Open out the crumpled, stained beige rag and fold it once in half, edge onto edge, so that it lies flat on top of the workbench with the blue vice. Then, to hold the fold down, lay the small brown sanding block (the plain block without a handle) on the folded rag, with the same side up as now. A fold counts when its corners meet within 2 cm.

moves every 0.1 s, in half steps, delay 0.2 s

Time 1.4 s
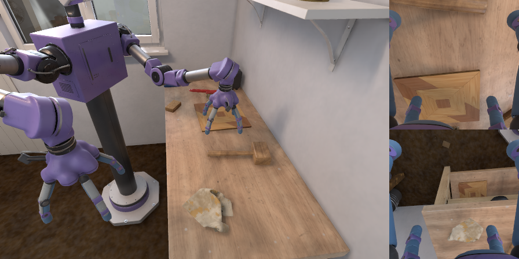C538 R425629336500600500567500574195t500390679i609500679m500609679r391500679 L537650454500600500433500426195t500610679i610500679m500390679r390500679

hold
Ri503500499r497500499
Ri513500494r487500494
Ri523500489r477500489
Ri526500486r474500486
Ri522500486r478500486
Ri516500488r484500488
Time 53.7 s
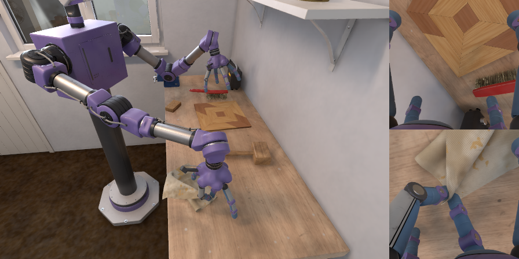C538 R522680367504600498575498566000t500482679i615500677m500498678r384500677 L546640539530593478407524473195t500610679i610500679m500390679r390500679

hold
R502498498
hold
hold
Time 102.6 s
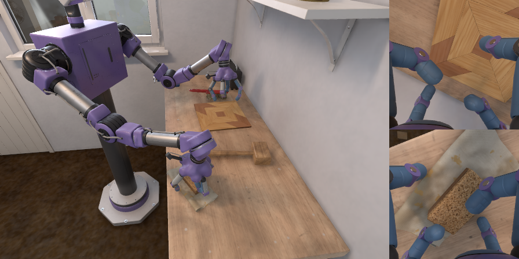C538 R500680384487598516583502556128t500429679i534500632m500576680r466500632 L549648510512596474406520527110t500565679i534500632m500435679r465500633

R507476507499500494500
R505458505494500487500
R496446503491500479500
R479448495488502473500
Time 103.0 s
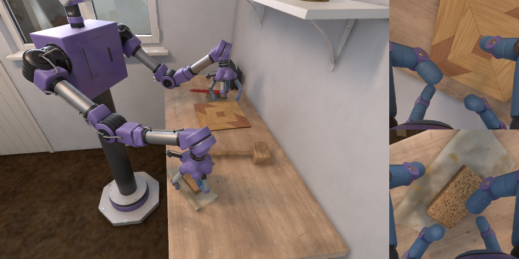C538 R502675385492599514583499556125t500428679i534500632m500573679r466500632 L549648510512596474406520527110t500565679i534500632m500435679r465500633

R463460485488502473500
R448466475486502474500
R435464471484502476500
R422458465485500478500
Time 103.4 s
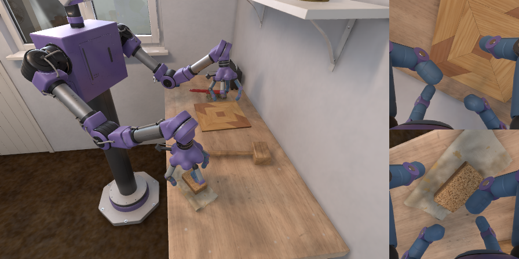C538 R496665382512599504582488555125t500428679i534500632m500573679r466500632 L549648510512596473406520527110t500565679i534500632m500435679r465500633

R415454460485500482500
R413454456486502486500
R417456458489502492500
R430464464493500495500
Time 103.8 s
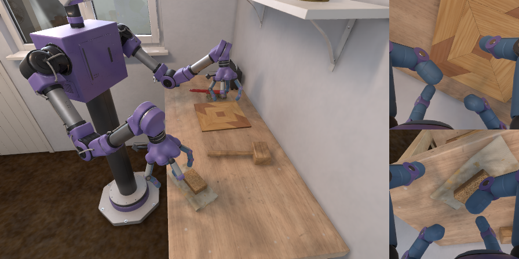C538 R479655374527596492581482556125t500428679i534500632m500573679r466500632 L549648510512596473406520527110t500565679i534500632m500435679r465500633

R445472472
R467484485
hold
R500502498
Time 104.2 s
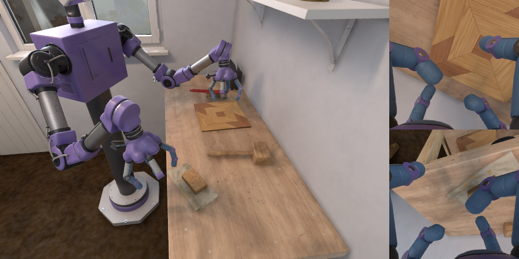C538 R467648368530595489580482557125t500428679i534500632m500573679r466500632 L549648510512596473406520527110t500565679i534500632m500435679r465500633

hold
L500500500
hold
hold
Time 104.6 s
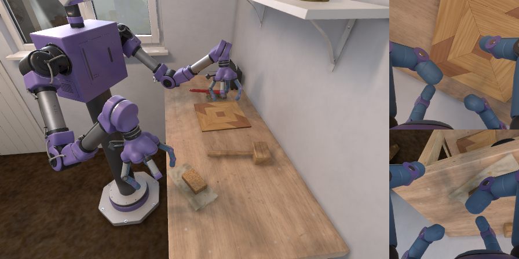C538 R467649368529595489580482557125t500428679i534500632m500573679r466500632 L549648510512596474406520527110t500565679i534500632m500435679r465500633

hold
hold
hold
hold
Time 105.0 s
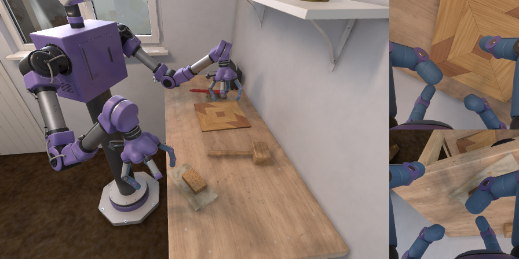C538 R467649368529595489580482557125t500428679i534500632m500573679r466500632 L549648510512596474406520527110t500565679i534500632m500435679r465500633

hold
hold
hold
hold
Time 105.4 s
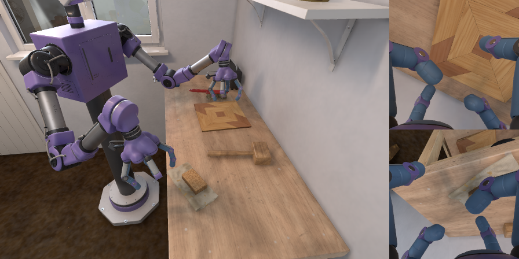C538 R467649368529595489580482557125t500428679i534500632m500573679r466500632 L549648510512596474406520527110t500565679i534500632m500435679r465500633

done
